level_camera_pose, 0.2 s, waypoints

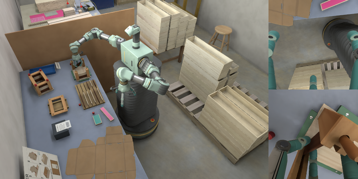R -616 1391 1736, -3 100 4, 43 5 -90, 25, tips 0 -15 147, 20 12 148, -19 11 147. L -72 1125 1020, 0 100 0, -76 0 65, 142, tips 0 82 147, 71 -41 147, -71 -41 147. Base. Camera 1444, 0 72 70, 100 0 0
R346848684497600504543505410025t500500500i500500500m500500500 L482781505500600500424500565142t500500500i500500500m500500500 B500500500

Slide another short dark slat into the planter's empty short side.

R346846684499600504544504410024i500499500 L482781505500600500425500566142
